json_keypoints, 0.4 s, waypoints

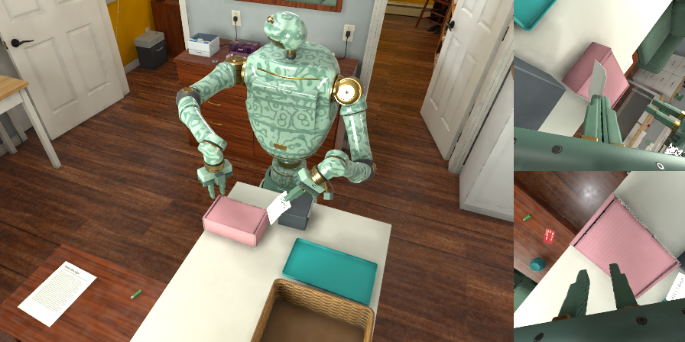R 575 -83 192, 0 -1 -100, -82 57 0, 28. L 491 158 181, 37 -62 -69, 42 -55 72, 0. Base. Camera 1352 415 1088, -69 -30 -66, -40 92 -1
{"right": {"points": [575.3, -81.6, 312.2, 595.0, -96.4, 192.3, 555.1, -69.0, 192.1]}, "left": {"points": [446.9, 232.2, 263.8, 495.1, 152.3, 187.7, 486.7, 163.4, 173.4]}, "base": [0.0, 0.0, 0.000]}

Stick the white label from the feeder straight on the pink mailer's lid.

{"right": {"points": [575.3, -81.8, 312.2, 594.9, -96.6, 192.2, 555.0, -69.1, 192.1]}, "left": {"points": [441.5, 89.6, 257.0, 527.4, 48.9, 183.0, 515.7, 56.0, 168.3]}, "base": [0.0, 0.1, 0.000]}
